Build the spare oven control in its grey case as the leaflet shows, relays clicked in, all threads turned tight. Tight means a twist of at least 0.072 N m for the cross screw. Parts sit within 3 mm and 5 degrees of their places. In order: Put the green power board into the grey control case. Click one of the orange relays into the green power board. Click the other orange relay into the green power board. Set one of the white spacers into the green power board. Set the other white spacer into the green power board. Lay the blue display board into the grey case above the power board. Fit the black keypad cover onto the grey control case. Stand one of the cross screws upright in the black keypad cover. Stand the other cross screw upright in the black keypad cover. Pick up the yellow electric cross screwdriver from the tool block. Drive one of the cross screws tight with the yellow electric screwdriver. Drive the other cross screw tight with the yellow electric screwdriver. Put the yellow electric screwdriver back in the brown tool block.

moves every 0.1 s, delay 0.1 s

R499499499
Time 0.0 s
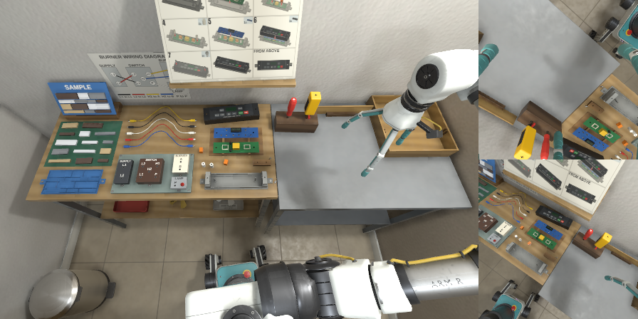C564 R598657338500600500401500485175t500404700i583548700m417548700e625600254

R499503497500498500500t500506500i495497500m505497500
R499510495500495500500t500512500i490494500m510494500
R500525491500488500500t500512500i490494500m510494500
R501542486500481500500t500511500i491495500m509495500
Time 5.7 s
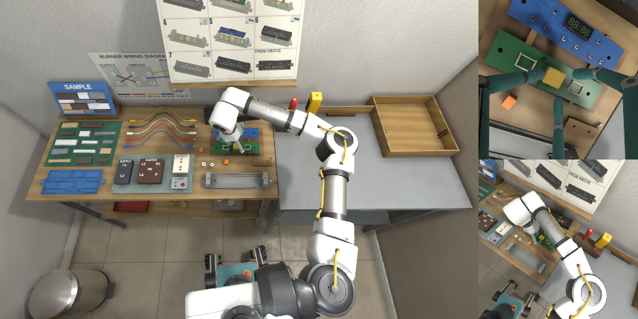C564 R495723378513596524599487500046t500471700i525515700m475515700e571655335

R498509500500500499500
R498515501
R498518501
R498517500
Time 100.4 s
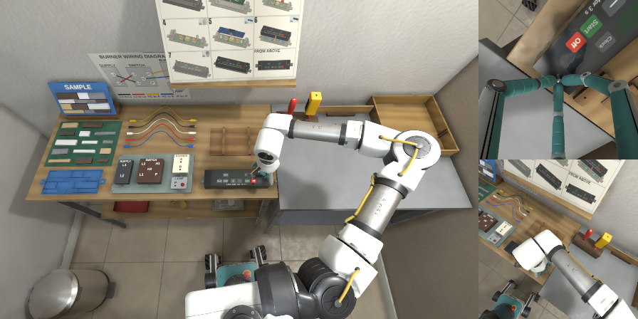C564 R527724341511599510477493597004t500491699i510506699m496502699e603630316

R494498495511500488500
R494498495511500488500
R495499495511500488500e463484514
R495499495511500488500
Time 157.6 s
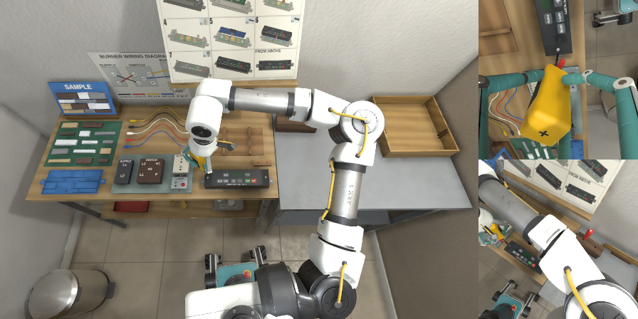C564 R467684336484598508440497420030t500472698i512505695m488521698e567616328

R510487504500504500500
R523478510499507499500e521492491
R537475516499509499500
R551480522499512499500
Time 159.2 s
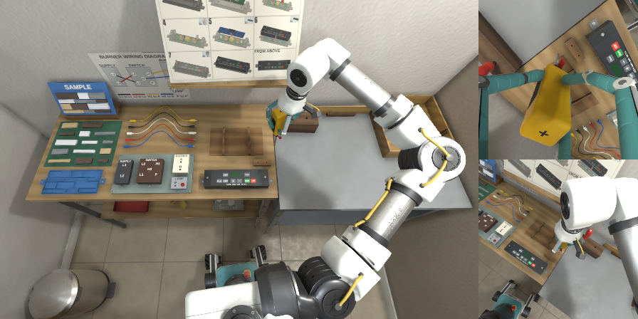C564 R537677369493599509408497461030t500472698i512505695m488521698e609624309

R568498529500515499500e518510486
R568498530500514499500e514507488
R565499531501514498500e509507493
R555503539501514498500e499505503
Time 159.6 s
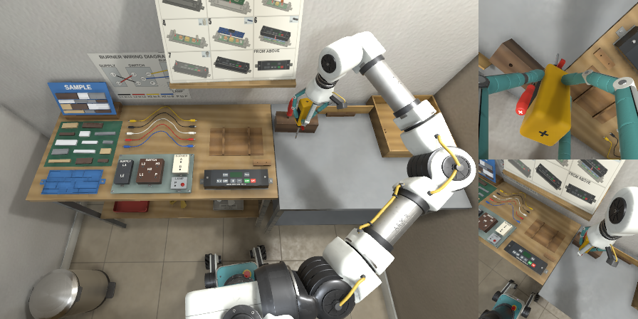C564 R560677380495599509403497477030t500472698i512505695m488521698e615626304

R541508549501515499500e486504517
R523511558500515500500e472503529
R509512559500513500500e463502535
R501508549501510500500
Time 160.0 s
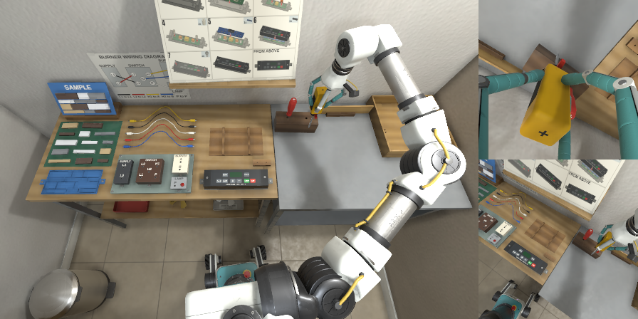C564 R573680396496599509400497494030t500472698i512505695m488521698e611627307

R498503535501507500500
R498499518
R498498507
hold
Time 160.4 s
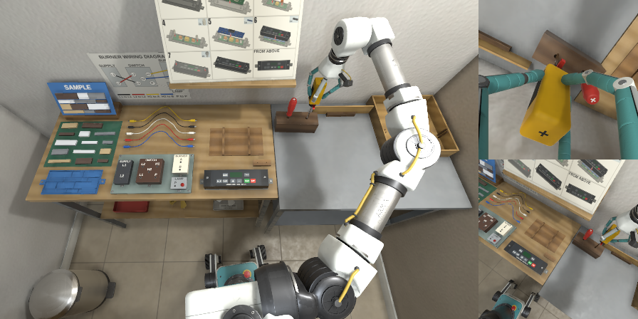C564 R574682408497600509400497502030t500472698i512505695m488521698e601628316

hold
R498497498501500499500
hold
R499497498
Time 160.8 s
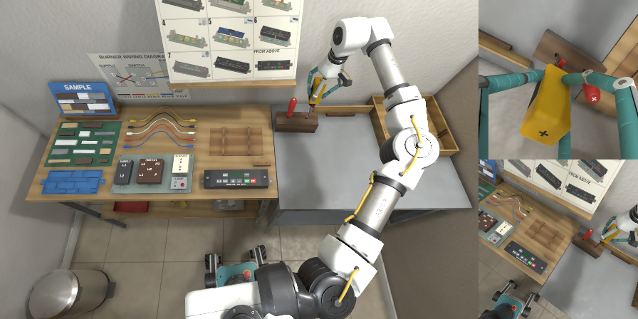C564 R574683408497599510400497502030t500472698i512505695m488521698e601628316

Ri480488490m523474486
hold
hold
hold
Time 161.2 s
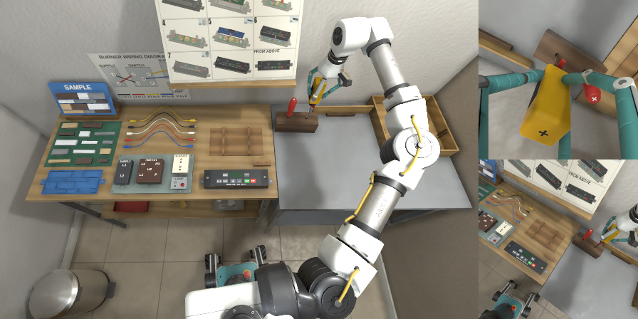C564 R574682408498599510400497502030t500472698i512505695m489521697e601628316

hold
R500498494505500500500
R500501490509500500500
R501504489
R500509492505500501500
R499518497
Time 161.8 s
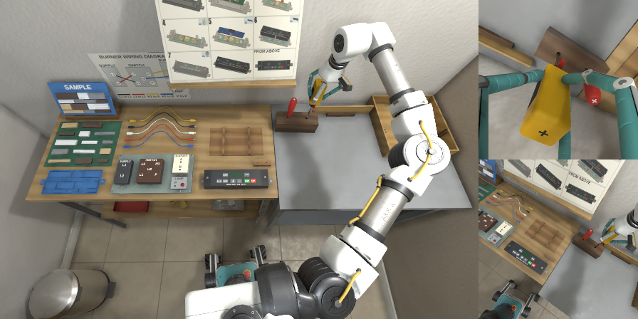C564 R574683407498599517400497502030t500472698i512505695m489521697e607629312

R498526499
R499530498
R500536498
R501539501t500527492i477491491m521471489
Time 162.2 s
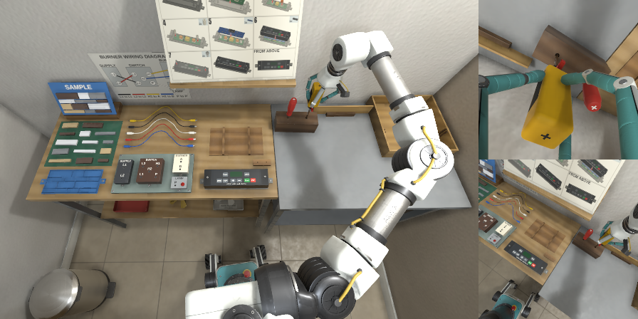C564 R574688408497598520400496501030t500474697i513504694m490523696e610631312

R500527503
R499506497
Ri478491491m522471487
R498498498
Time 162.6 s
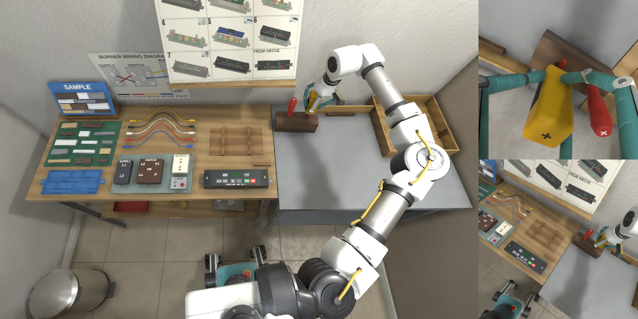C564 R574699407497598518400497502030t500475697i512503695m489523697e611635311

hold
hold
hold
hold
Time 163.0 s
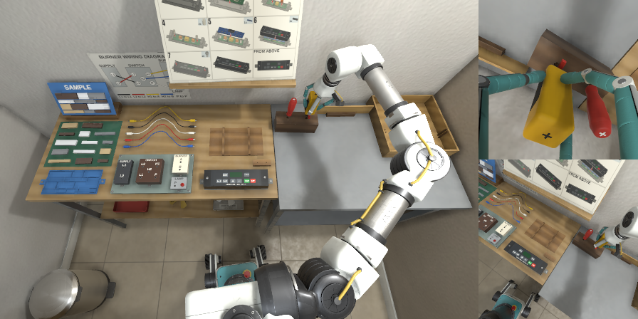C564 R574699407497598518400497502030t500475697i512503695m489523697e611635311

R499498498t500520494i484493493m518479491
Rt500507498i494498498m506492498
Rt500499500i501500500m499500500
Rt500499500i501501500m499500500
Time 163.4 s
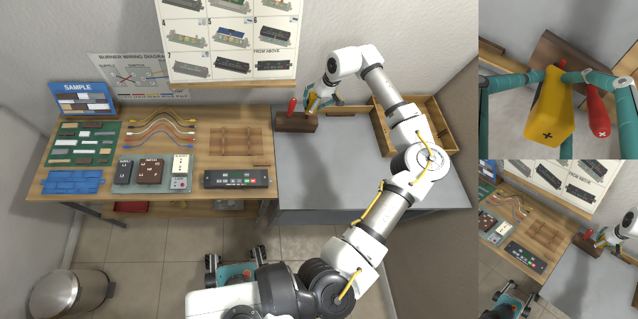C564 R574699407497598518400496502031t500474697i513503695m489524697e611635311

Rt500499500i501501500m499500500
Rt500498500i502501500m498500500
Rt500494500i507505501m492501500
Rt500490501i514510502m485498501
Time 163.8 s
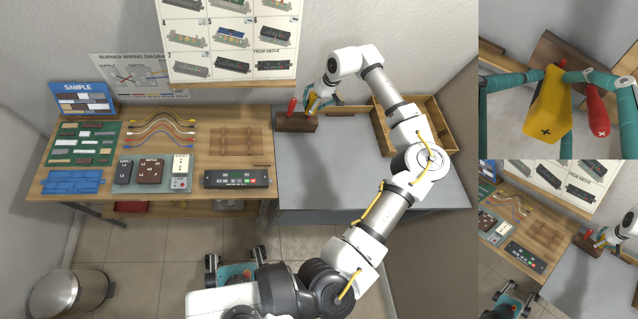C564 R574699407497598518400496502036t500471697i515504695m486525697e611635311

Ri513511503m486496502
Rt500497502i509508503m491495502
R499498499t500502501i504504502m496497501
R499492499i502502501m497496501
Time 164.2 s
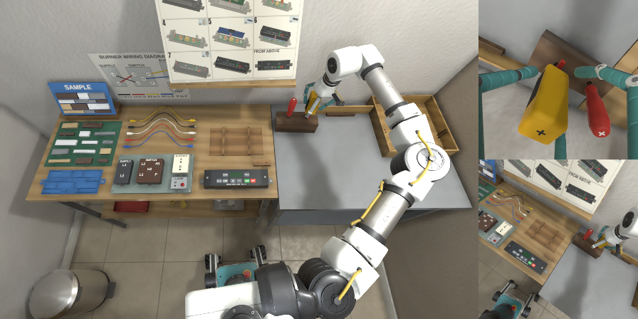C564 R574699407497598518400496502059t500462699i530516699m471521699e611635311

R499484499t500501500m497497500
R499469499i501501500m497497500
R499456498
R499446498m499497500
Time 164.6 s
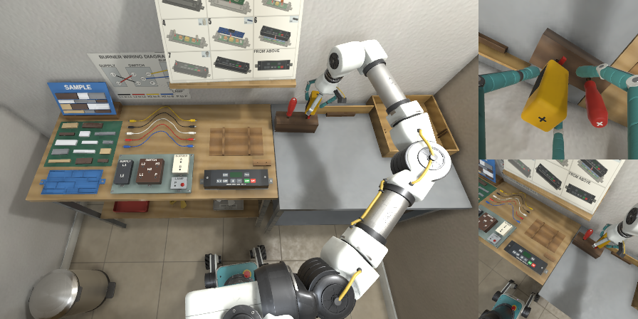C564 R574693407497598518400496502060t500464699i531518700m467519700e610634311

R499442497m500498500e488476502
R499446488
R499453477m501500500
R499466463m502501500
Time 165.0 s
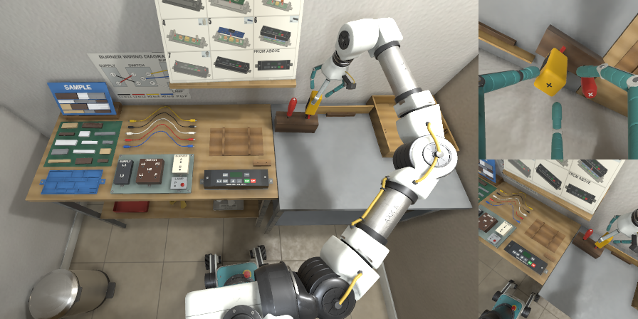C564 R574675405497598518400496502060t500464699i531518700m467517700e608626311

R500478455
R500487458m501501500
R499492468
R499495482
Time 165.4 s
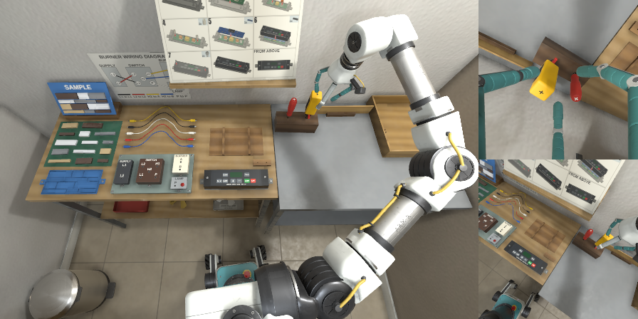C564 R574668392497598519400497502060t500464699i531518700m468518700e614624304

R498498491
hold
hold
hold
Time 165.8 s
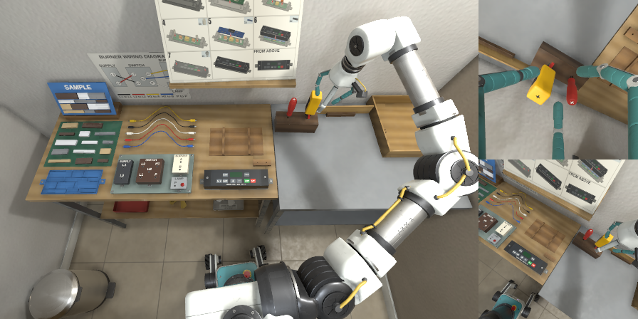C564 R574668389497598519400497502060t500464699i531518700m468518700e616625301

hold
hold
hold
hold
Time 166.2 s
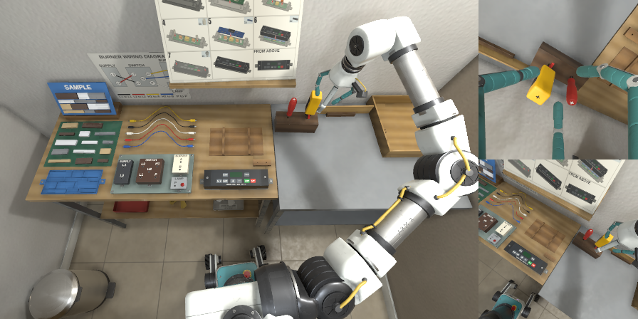C564 R574668389497598518400496502060t500464699i531518700m468518700e616625301

hold
hold
hold
hold
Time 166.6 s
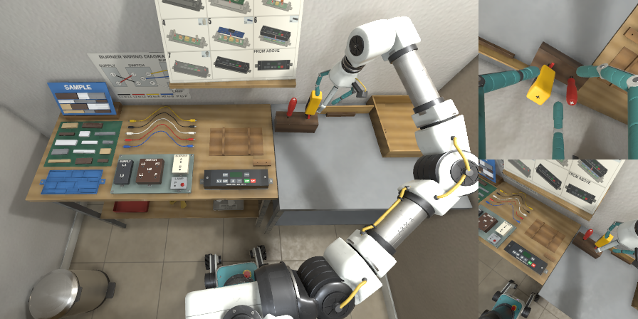C564 R574668389497598518400496502060t500464699i531518700m468518700e616625301

done
